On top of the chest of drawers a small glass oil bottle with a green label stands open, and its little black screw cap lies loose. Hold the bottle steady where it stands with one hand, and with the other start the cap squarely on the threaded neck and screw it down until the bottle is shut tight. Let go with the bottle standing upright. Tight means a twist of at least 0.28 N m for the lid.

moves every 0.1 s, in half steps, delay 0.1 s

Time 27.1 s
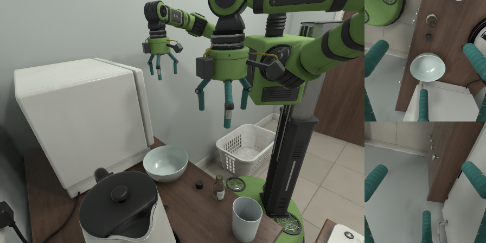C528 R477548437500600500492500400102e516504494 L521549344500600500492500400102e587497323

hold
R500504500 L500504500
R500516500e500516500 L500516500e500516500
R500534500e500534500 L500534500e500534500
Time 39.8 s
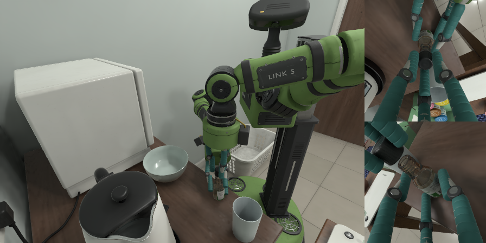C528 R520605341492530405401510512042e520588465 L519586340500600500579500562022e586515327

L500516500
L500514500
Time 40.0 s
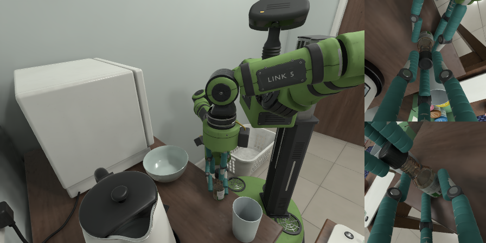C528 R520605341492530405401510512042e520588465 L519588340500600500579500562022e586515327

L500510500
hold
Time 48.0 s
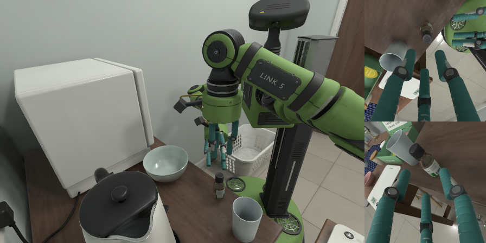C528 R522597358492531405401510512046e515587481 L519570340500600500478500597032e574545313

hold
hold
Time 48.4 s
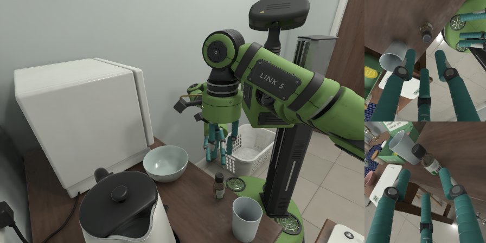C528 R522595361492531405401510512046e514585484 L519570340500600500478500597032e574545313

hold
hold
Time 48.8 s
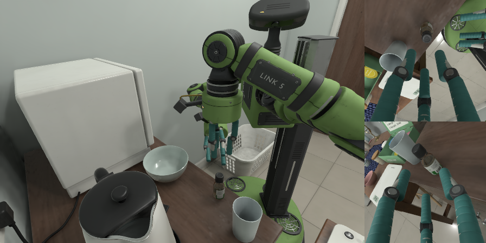C528 R522595361492531405401510511046e514585484 L519570340500600500478500597032e574545313

hold
hold
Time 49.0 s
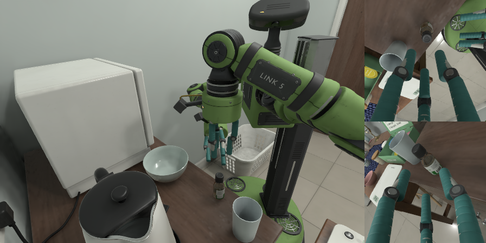C528 R522595361492531405401510511046e514585484 L519570340500600500478500597032e574545313

done
